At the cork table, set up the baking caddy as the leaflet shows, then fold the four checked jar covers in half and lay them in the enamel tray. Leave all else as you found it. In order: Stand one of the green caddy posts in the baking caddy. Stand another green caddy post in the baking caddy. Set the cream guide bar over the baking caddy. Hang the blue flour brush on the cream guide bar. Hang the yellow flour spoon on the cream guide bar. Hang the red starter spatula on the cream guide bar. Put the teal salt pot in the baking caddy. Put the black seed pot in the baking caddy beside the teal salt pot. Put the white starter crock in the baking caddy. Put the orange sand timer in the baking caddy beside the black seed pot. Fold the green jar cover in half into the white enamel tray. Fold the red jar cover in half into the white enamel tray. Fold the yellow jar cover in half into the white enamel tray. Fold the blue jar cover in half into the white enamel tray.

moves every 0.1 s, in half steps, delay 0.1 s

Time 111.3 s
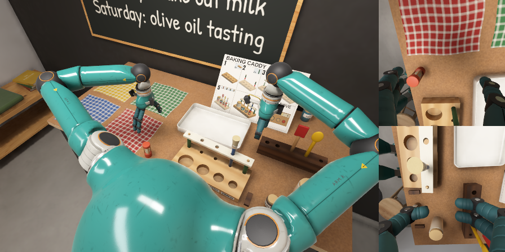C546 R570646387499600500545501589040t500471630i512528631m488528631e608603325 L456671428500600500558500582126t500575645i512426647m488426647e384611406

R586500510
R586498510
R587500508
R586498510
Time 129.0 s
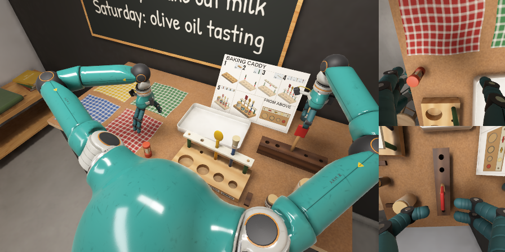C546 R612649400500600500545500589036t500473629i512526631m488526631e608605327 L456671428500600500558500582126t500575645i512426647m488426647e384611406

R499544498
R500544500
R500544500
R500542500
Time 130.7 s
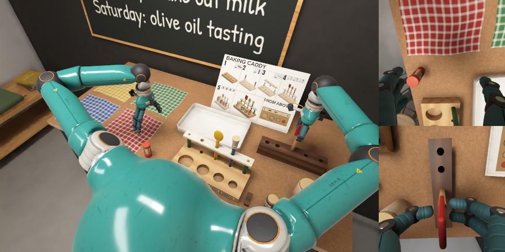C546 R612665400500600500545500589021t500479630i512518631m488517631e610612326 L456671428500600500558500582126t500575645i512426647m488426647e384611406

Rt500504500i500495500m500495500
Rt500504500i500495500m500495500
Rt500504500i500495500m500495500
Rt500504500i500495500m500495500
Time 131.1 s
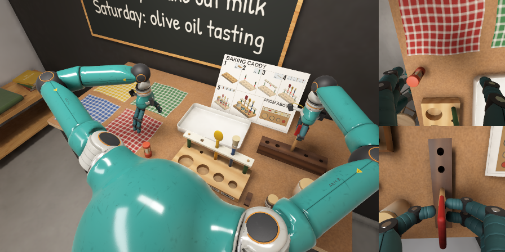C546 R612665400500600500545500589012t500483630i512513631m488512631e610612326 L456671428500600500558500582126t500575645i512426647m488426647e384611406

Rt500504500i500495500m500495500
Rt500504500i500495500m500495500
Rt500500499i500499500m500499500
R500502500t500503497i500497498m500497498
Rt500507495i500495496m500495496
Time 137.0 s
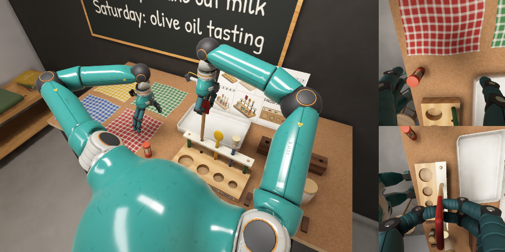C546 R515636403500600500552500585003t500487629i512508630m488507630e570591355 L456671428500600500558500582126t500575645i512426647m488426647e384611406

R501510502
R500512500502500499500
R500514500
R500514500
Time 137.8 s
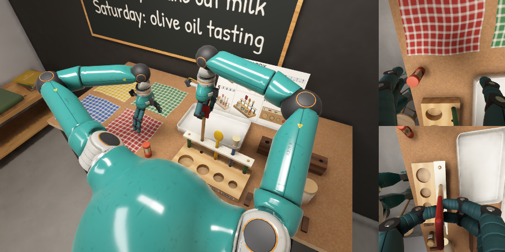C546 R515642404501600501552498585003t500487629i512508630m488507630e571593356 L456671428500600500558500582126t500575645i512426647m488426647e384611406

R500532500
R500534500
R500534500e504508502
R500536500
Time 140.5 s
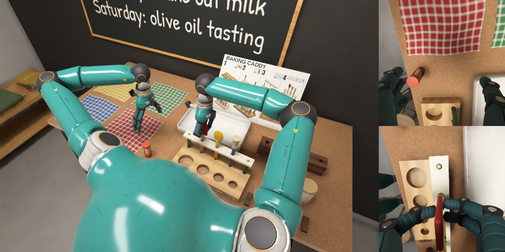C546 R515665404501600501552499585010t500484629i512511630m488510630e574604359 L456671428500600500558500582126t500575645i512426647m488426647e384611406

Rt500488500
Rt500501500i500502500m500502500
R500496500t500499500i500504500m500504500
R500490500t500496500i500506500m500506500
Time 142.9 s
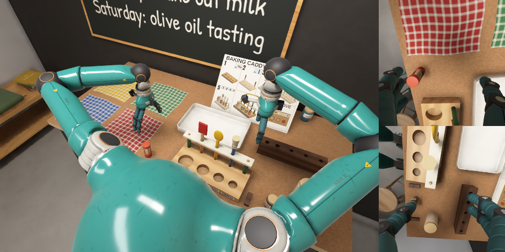C546 R568640382504600502525497597089t500446646i512552647m488553647e609598319 L456671428500600500558500582126t500575645i512426647m488426647e384611406

R588502450499468496500
R588504450499468496500
R589500451499468496500
R589500451499468496500
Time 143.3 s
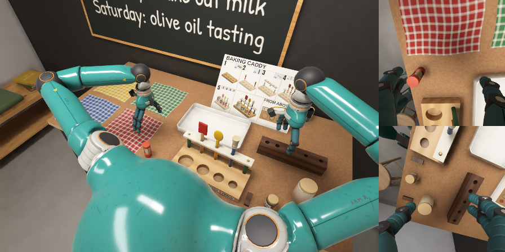C546 R588641371506600503500497600089t500446646i512552647m488553647e615601302 L456671428500600500558500582126t500575645i512426647m488426647e384611406

R589502451499466496500
R587502453501466494500
R589502451501466494500
R589502451499468496500
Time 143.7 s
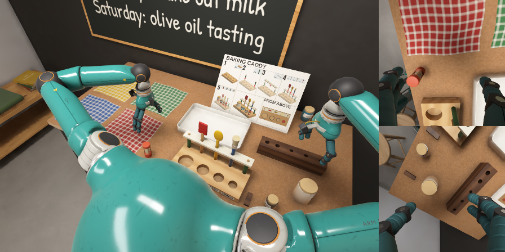C546 R607641360509599505475497597090t500446646i512552647m488553647e617603285 L456671428500600500558500582126t500575645i512426647m488426647e384611406

R589502451499468496500
R588502450499466496500
R588502450499466496500
R587502453501468494500
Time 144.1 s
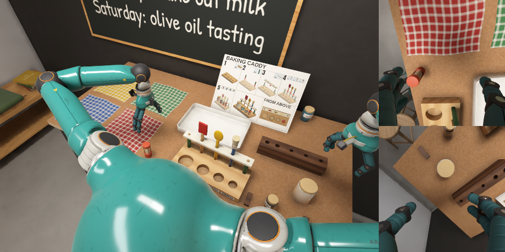C546 R626642349509599507452498588090t500446646i512552647m488553647e616603272 L456671428500600500558500582126t500575645i512426647m488426647e384611406

R583502454501470494500
R572502459499472496500
R549502472498480497500
R527502486499488498500
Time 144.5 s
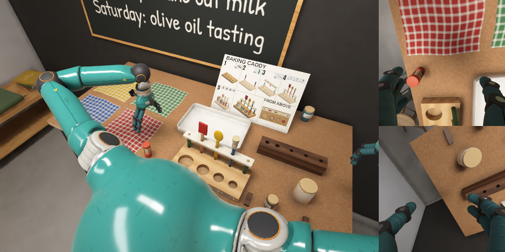C546 R642642341510599510436499577090t500446646i512552647m488553647e614603267 L456671427500600500558500582126t500575645i512426647m488426647e384611406

R512500496
hold
hold
hold
hold
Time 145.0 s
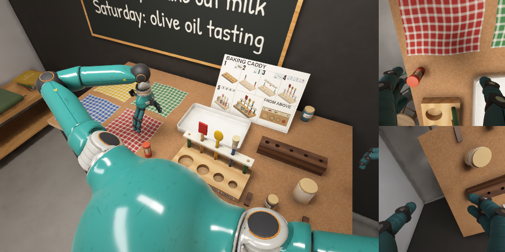C546 R646642339511599510432500573090t500446646i512552647m488553647e614604266 L456671428500600500558500582126t500575645i512426647m488426647e384611406

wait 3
Rt500499500i500502500m500501500
Rt500494501i500506501m500506501
Rt500491502i500513501m500513501
Rt500482500i500517500m500516500
Rt500488500i500515499m500515499
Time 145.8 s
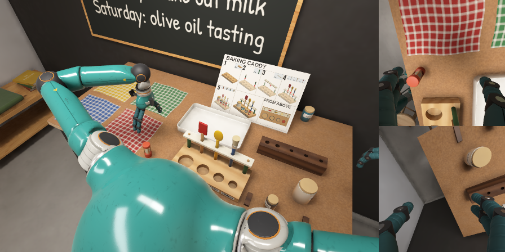C546 R645642339511599510432500573112t500436647i512565648m488565648e614604266 L456671428500600500558500582126t500575645i512426647m488426647e384611406

Rt500491499
Rt500495498
Rt500497499
Rt500498499
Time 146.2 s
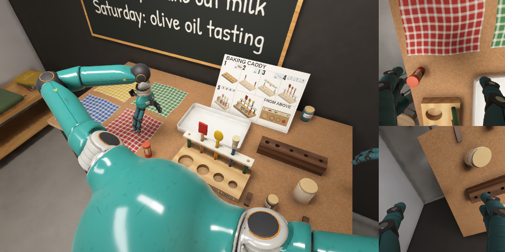C546 R645642339511599510432500573126t500426646i512574647m488574647e614604266 L456671428500600500558500582126t500575645i512426647m488426647e384611406

B501499503
B505497513
B510494528
B515492543
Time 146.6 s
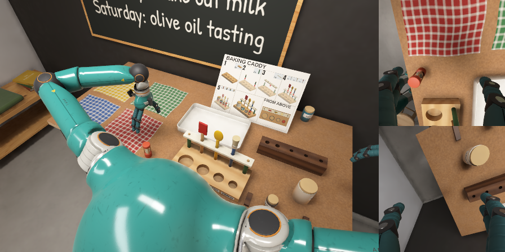C546 R646642347510599511429500571126t500425645i512574647m488574647e618604273 L452671427500600500554500584126t500575645i512426647m488426647e382611403

B519490555
B522488564
B523487570
B524487571
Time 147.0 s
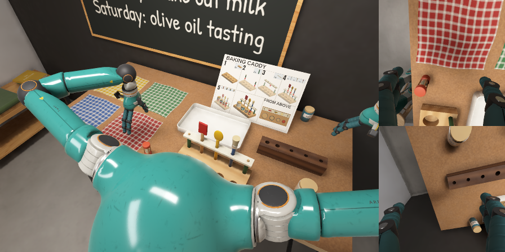C546 R643642383508599512417500556126t500425645i512574647m488574647e629604305 L438671426500600500538500593126t500575645i512426647m488426647e373611388

B523487567
B521488560
B517491550
B513493538
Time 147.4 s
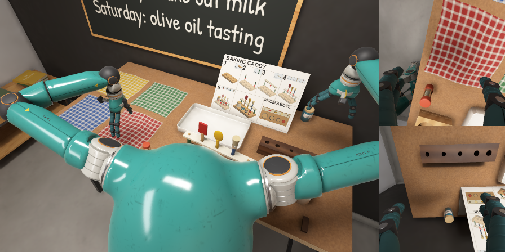C546 R635642418506599513408500540126t500425645i512574647m488574647e635604338 L425671422500600500520500598126t500575645i512426647m488426647e368611373

R497498500502500499500 B507496523
R499498498
hold
hold
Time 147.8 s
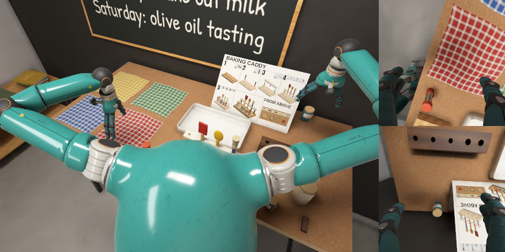C546 R632642425506599514407500536126t500425645i512574647m488574647e635604345 L422671420500600500516500599126t500575645i512426647m488426647e367611369

hold
hold
R505502504t500506500i500494500m500494500
R512504503501500502500t500512500i500488500m500488500
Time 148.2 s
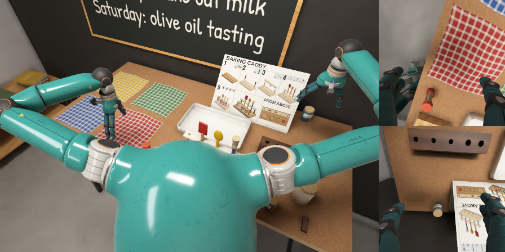C546 R632642425506599514407500536126t500427646i512572647m488573647e635604345 L422671421500600500516500599126t500575645i512426647m488426647e367611369

R529512508504498502500t500512500i500489500m500489500
R547518514507496502500t500510499i500490499m500490499
R556524520508496504500t500507500i500489500m500489500
R562526521508496504500t500505500i500489500m500489500
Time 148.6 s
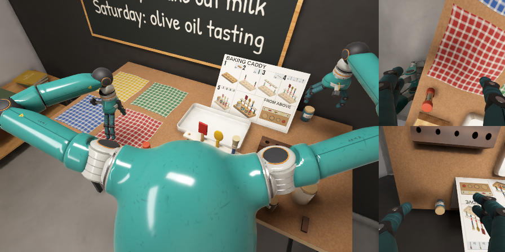C546 R641646428503598518406496534100t500441645i512558647m488558647e636604345 L422671421500600500516500599126t500575645i512426647m488426647e367611369

R562526521510496503500t500505500i500488500m500488500
R560524522510496503500t500506500i500489500m500489500
R555528526508496504500t500507500i500490500m500490500
R547532532507496502500t500508500i500495500m500495500
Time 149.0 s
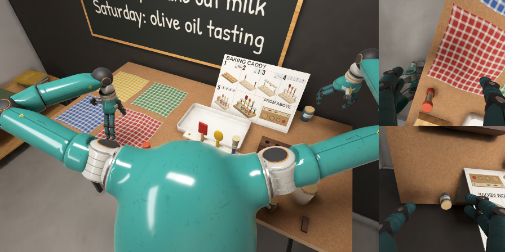C546 R654651433499597524405491531080t500447646i512544647m488545647e636607348 L422671420500600500516500599126t500575645i512426647m488426647e367611369

R535538541t500509500i500497500m500496500
R521542547t500502500i500499500m500499500
R515544552t500501500i500495500m500495500
R513544553i500499500m500499500
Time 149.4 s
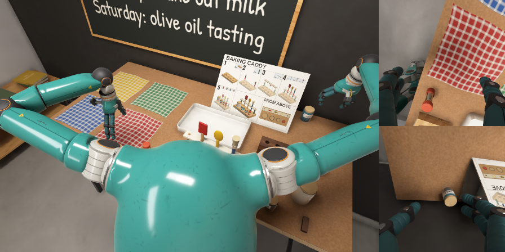C546 R659660443498597526405490529071t500453646i512541647m488541647e634612359 L422671421500600500516500599126t500575645i512426647m488426647e367611369

R513544553t500504500
R512544551t500505500
R507542548t500505500i500497500m500497500
R502538542t500502500i500501500m500501500
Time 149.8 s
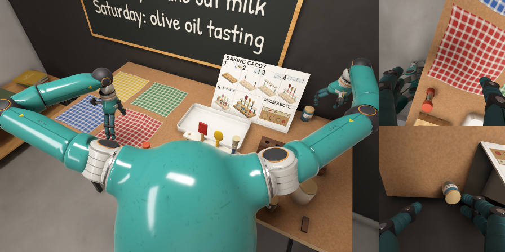C546 R662669454498597526405490530066t500457646i512540647m488540647e629619373 L422671421500600500516500599126t500575645i512426647m488426647e367611369

R494532532i500501500
R488526524
R483524518e493506513
R482524516e494504512
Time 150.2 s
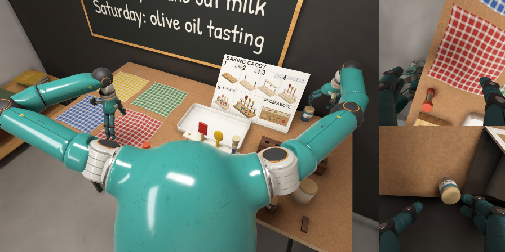C546 R660676460499597526405491530066t500458646i512541647m488541647e625622379 L422671421500600500516500599126t500575645i512426647m488426647e367611369

R482522516
R484520515
R490512510
R495506506
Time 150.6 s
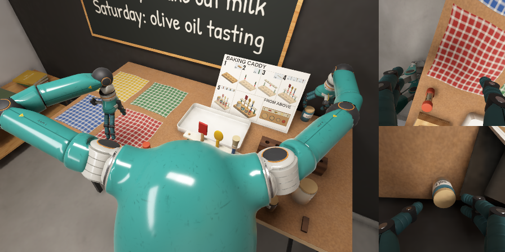C546 R656680463499597526405491530066t500458646i512541647m488541647e623624381 L422671421500600500516500599126t500575645i512426647m488426647e367611369

R498502501
hold
hold
hold
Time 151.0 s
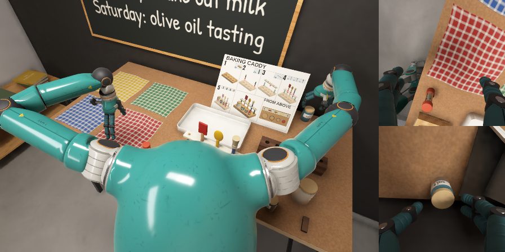C546 R656680463499596526405491530066t500458646i512541647m488541647e623624381 L422671421500600500516500599126t500575645i512426647m488426647e367611369

hold
hold
hold
R500500497
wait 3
R500504503
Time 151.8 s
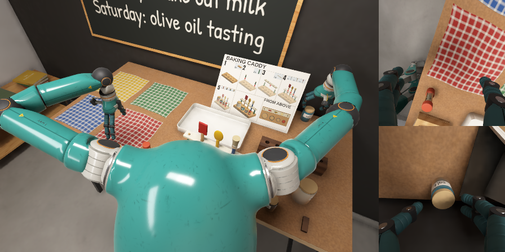C546 R656680463499596526405491530066t500458646i512541647m488541647e624624381 L422671421500600500516500599126t500575645i512426647m488426647e367611369

R499508506
R499514508
R500520510
R499526508
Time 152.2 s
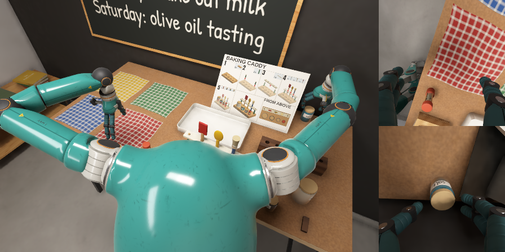C546 R656683465499596526405491530066t500458646i512541647m488541647e622626383 L422671421500600500516500599126t500575645i512426647m488426647e367611369

R499528506
R500530503
R500530500
R502524499
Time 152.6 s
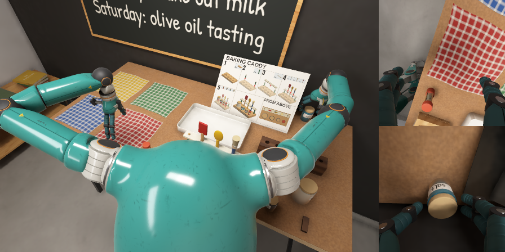C546 R656689465499596526405491530066t500458646i512541647m488541647e621630385 L422671421500600500516500599126t500575645i512426647m488426647e367611369

R500514500
R498506501
hold
hold
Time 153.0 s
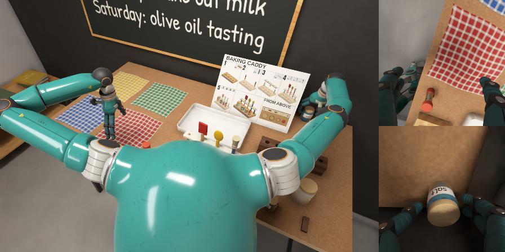C546 R656691466499596526405491530066t500458646i512541647m488541647e620631385 L422671421500600500516500599126t500575645i512426647m488426647e367611369

R502500499
Rt500504500i500496500m500496500
Rt500505500i500495500m500495500
Rt500505500
Rt500505500i500495500m500495500
Rt500505500i500495500m500495500
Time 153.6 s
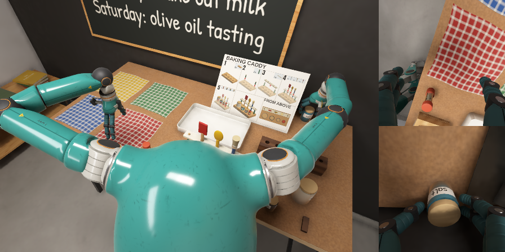C546 R656691465499596526405491530057t500462646i512537647m488537647e620631385 L422671421500600500516500599126t500575645i512426647m488426647e367611369

Rt500505500i500495500m500495500
Rt500505500i500495500m500495500
Rt500505500i500495500m500495500
Rt500501500i500499500m500499500
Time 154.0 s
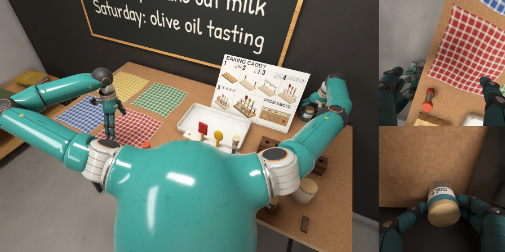C546 R656691465499596526405491530045t500469646i512531647m488531647e620631385 L422671421500600500516500599126t500575645i512426647m488426647e367611369

Rt500509498i500494499m500494499
Rt500517495i500487497m500487497
Rt500523492i500482495m500482495
hold
Rt500523493i500482495m500482495
Rt500522493
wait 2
R500496500
R500492500
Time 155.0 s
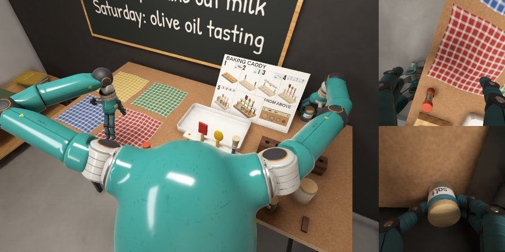C546 R656691465499596526405491530043t500470645i512530647m488530647e620631385 L422671421500600500516500599126t500575645i512426647m488426647e367611369

R502484499
R502474496
R502468496
R502464493
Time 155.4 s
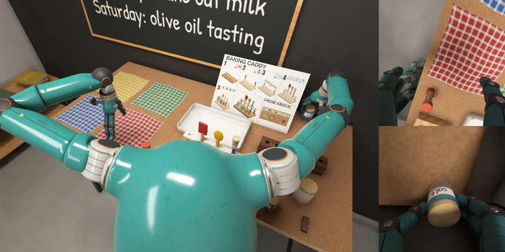C546 R656688465499596526405491530043t500470645i512530647m488530647e622628384 L422671421500600500516500599126t500575645i512426647m488426647e367611369

R507464482
R512462473
R518462461
R519462453e532468450
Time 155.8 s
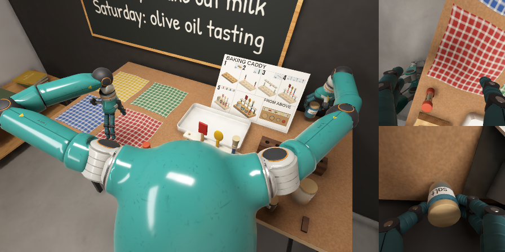C546 R658680461499596526405491530043t500470645i512530647m488530647e627623377 L422671421500600500516500599126t500575645i512426647m488426647e367611369

R515462448
R508458445501500502500
R490458442
R474458437
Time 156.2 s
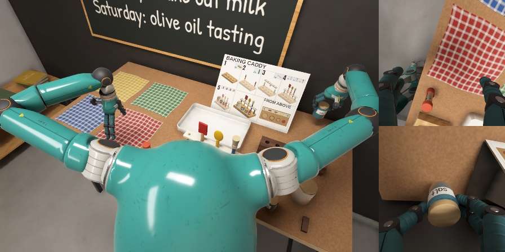C546 R661671449499596527405491530043t500470645i512530647m488530647e633616362 L422671421500600500516500599126t500575645i512426647m488426647e367611369

R461458434
R457458432
R455460436
R453462440
